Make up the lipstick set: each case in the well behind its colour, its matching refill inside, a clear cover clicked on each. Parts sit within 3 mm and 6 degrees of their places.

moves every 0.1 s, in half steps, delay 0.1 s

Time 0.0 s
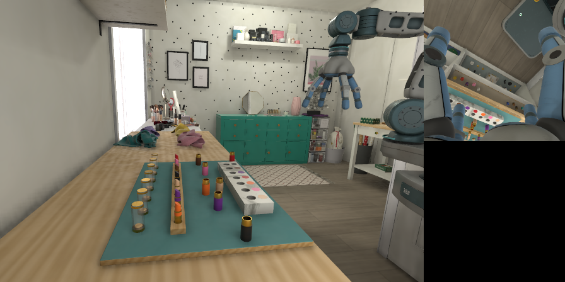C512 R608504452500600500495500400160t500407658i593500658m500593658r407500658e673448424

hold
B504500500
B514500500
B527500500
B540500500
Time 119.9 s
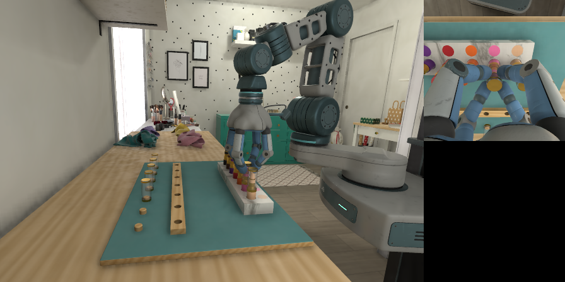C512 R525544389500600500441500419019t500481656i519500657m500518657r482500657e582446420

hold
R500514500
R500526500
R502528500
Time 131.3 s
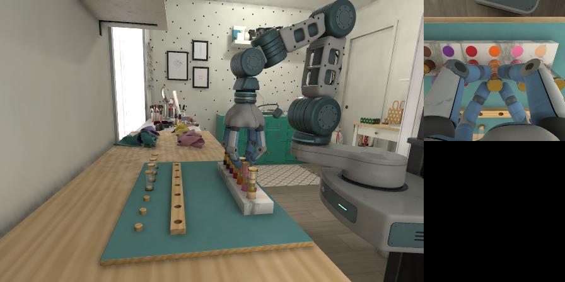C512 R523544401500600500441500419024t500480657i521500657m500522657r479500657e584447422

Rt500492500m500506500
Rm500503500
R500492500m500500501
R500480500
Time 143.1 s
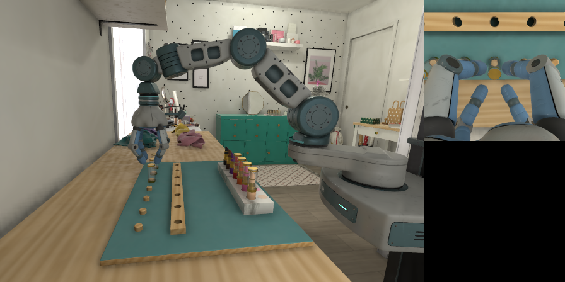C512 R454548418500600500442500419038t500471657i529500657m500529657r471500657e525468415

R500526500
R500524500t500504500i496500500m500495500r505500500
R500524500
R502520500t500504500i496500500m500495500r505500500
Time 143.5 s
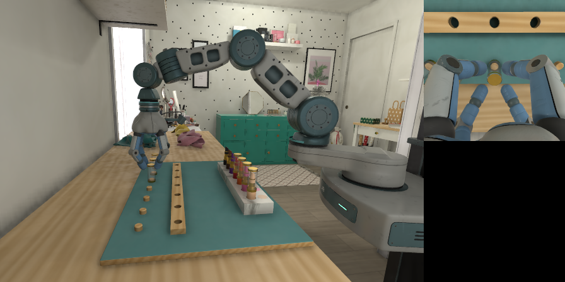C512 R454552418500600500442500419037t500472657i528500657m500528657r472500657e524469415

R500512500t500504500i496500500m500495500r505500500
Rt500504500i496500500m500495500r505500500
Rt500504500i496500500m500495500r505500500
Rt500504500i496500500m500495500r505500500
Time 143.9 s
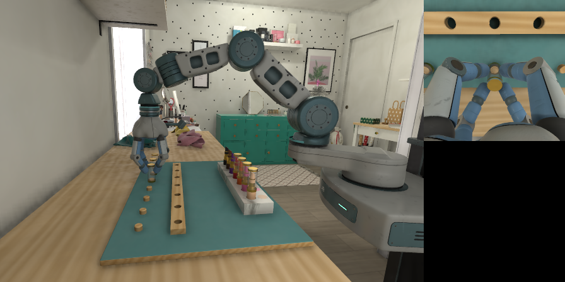C512 R454555418500600500441500419026t500477657i523500657m500522658r478500657e523469415

Rt500504500i496500500m500495500r505500500
R500494500t500501500i499500500m500498499r502500499
R500484500t500505497i493500496m500491495r508500495
R502464500t500509495i486500493m500484492r515500492
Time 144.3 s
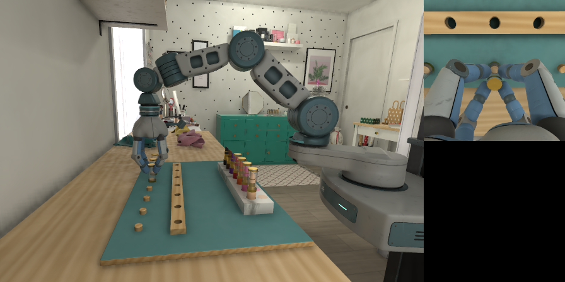C512 R454554418500600500441500419021t500479658i521500658m500520658r481500658e524469415

R506444501t500512494i482500491m500481490r518500490
R522430502
R546422502e551460509
R568426504
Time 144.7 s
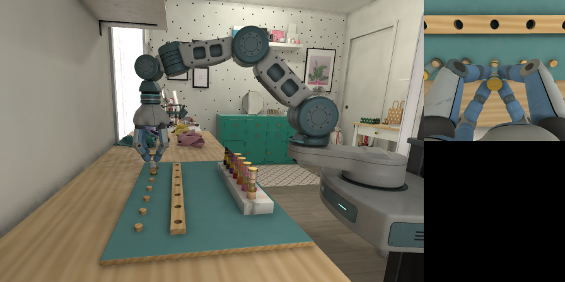C512 R456545418500600500441500419018t500481657i520500657m500518657r482500657e527465415

R586438509
R594452509
R600462508
R604472509
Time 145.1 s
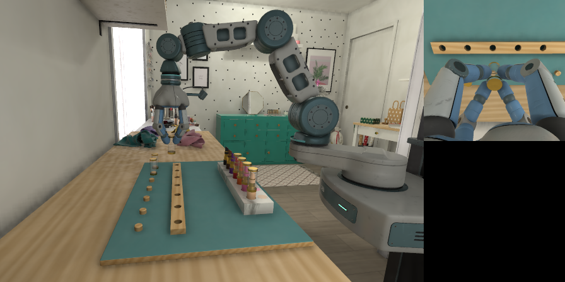C512 R473531419499600500441499419018t500481657i520500657m500518657r482500657e544454418

R606480509
R608486509
R608490509
R604496509
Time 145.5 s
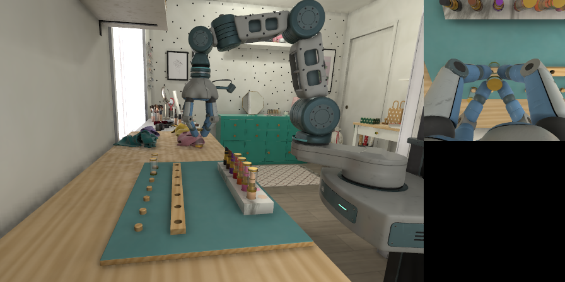C512 R497526421499600500441499419018t500481657i520500657m500518657r482500657e571447421

R596502507
R582506507
R562510505e554500514
R538510505
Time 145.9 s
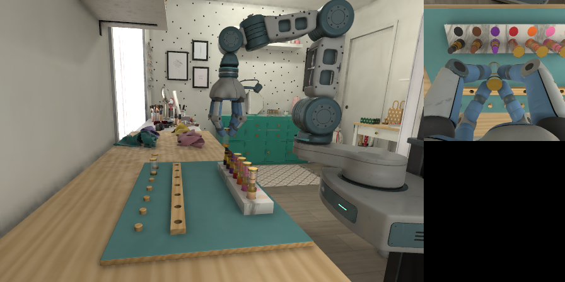C512 R514526423499600500441499419018t500481657i520500657m500518657r482500657e586446423

R516504503
hold
R500500500500500498500
hold
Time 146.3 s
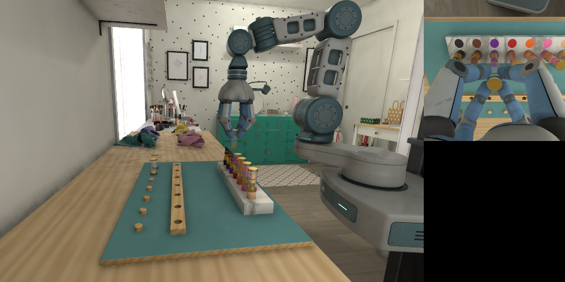C512 R519527423500600500441500419018t500481657i520500657m500518657r482500657e590446425

hold
R498518498
R498538500
R498554500
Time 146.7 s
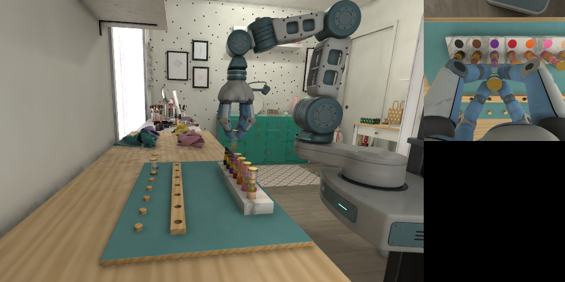C512 R519530423500600500442500419018t500481657i520500657m500518657r482500657e588446424

R500560500i483500491r516500492
R500550500
R500534500
R500522500
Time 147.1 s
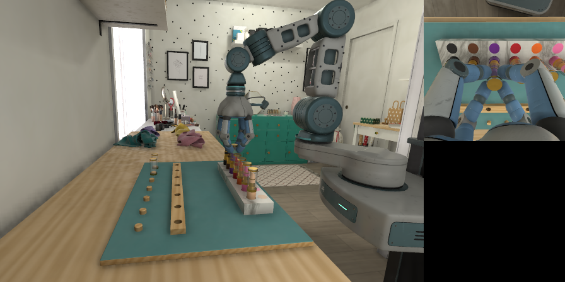C512 R519541423501600500442500419018t500481657i520500657m500518657r482500657e584446424

R500518500
R500512500
R500504500
hold
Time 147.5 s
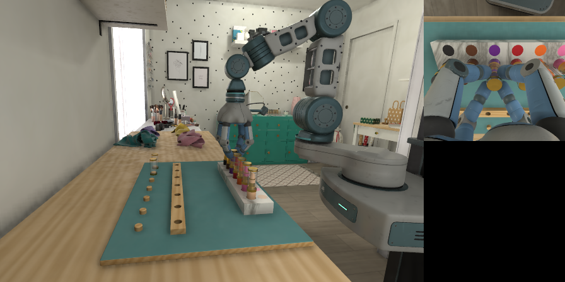C512 R519544423500600500442500419018t500481657i520500657m500518657r482500657e583446424

hold
R500514500
R500526500
R502528500i484500492r517500491
R502530500
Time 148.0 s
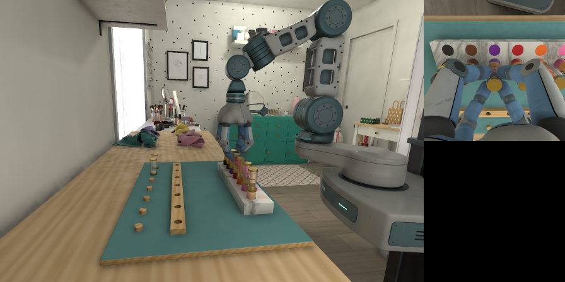C512 R519544423500600500441500419018t500481657i519500656m500518657r482500657e582446424

hold
R502524500
R502508500
R502492500
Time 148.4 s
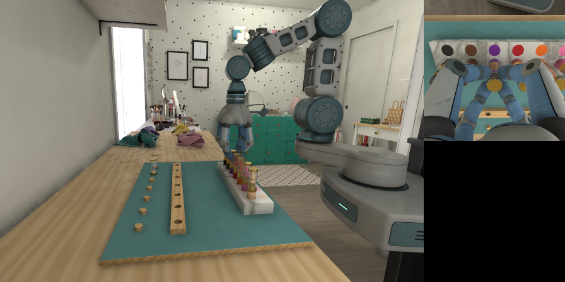C512 R519544423500600500441500419018t500481656i520500656m500517657r483500656e583446424

R500488500
R500486500
R500490500
hold
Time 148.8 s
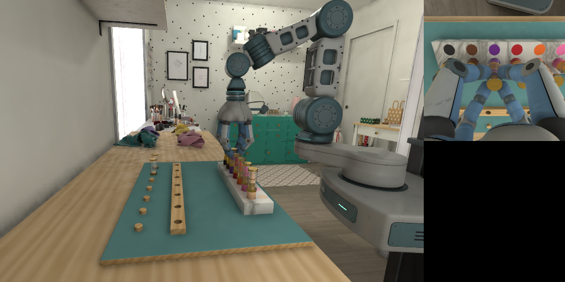C512 R519542423500600500442500419018t500480657i520500656m500518657r483500656e584446424

hold
hold
R500508500
R500514500t500508496i487500494m500487493r513500494
Rt500503499i496500498m500495498r504500498
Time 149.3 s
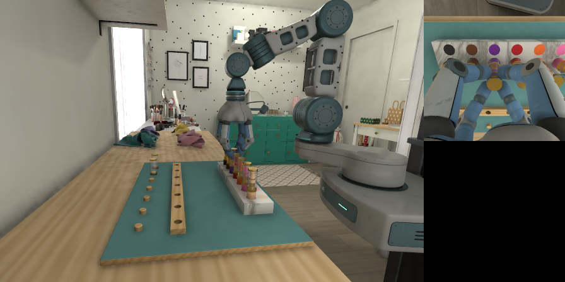C512 R519544423500600500442500419018t500480657i520500656m500518657r482500657e583446424

Rt500499500i501500500m500501500r499500500
Rt500497500i503500500m500503500r497500500
Rt500495500i505500500m500505500r495500500
Rt500492500i508500500m500510500r491500500
Rt500494500i506500500m500508500
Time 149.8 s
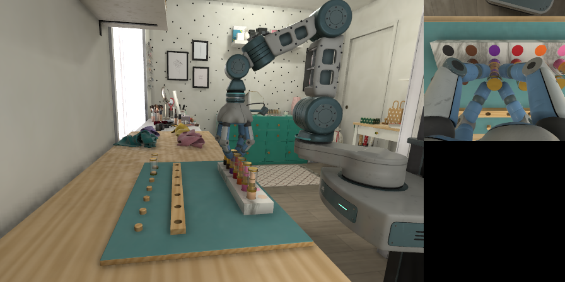C512 R519544423500600500442500419025t500477657i523500657m500521657r479500657e583446424

hold
R500492500
R500478500
R494460501
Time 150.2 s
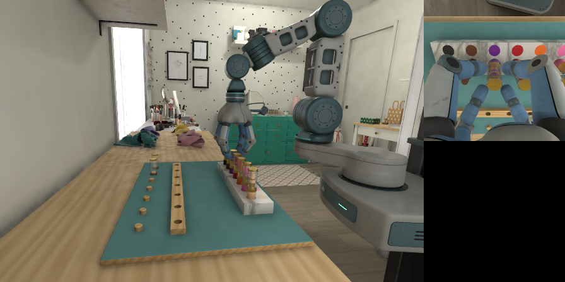C512 R519543423500600500442500419038t500471657i529500657m500528657r472500657e583446424

R481446503i500500501
R456446506
R427460511
R406480516
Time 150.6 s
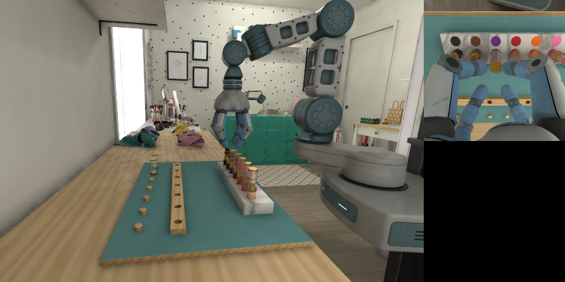C512 R515533424500600500442500419038t500471657i529500657m500529657r472500657e583446424

R397498518t500500501
R397510518
R398518516
R398524516
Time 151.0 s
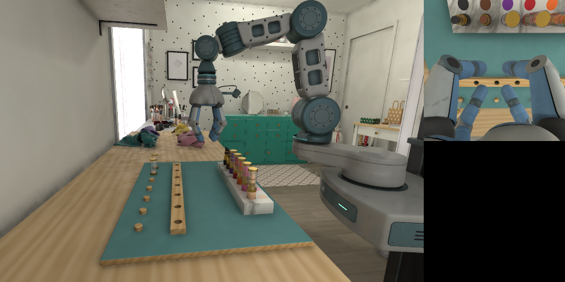C512 R494531427501600500442500419039t500471658i529500658m500529657r472500657e563448423

R398530516
R399534516
R401536517
R406538516
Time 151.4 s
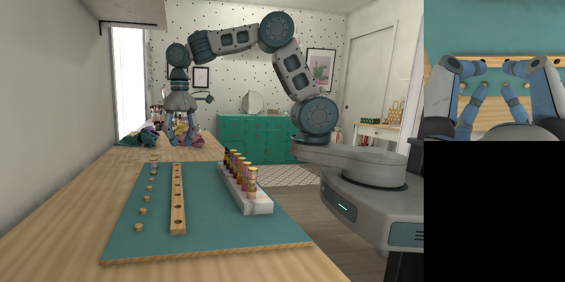C512 R473537430501600500442500419039t500471658i529500658m500529657r472500657e542456423

R414540513
R429538512
R448534509
R469524505
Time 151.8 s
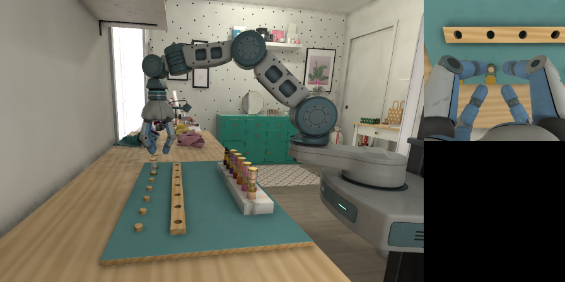C512 R454545434501600500442500419039t500471658i529500658m500529657r472500657e523471423

R486512501
hold
hold
hold
